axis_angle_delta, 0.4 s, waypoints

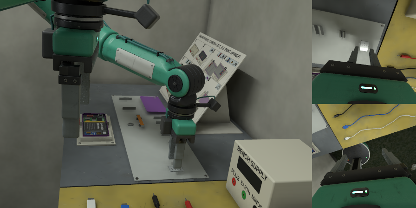R 437 -246 262, 0 0 -100, 0 -100 0, 110. L 645 35 29, 0 0 -100, 13 -99 0, 35. Base. Camera 496 -703 451, 11 93 -35, 99 -8 10

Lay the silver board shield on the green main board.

right position: 0.0 0.0 0.0
left position: -0.1 0.0 -1.7; rotation: -0.81 0.49 -0.32 0.1
base: 0.0 0.0 0.0
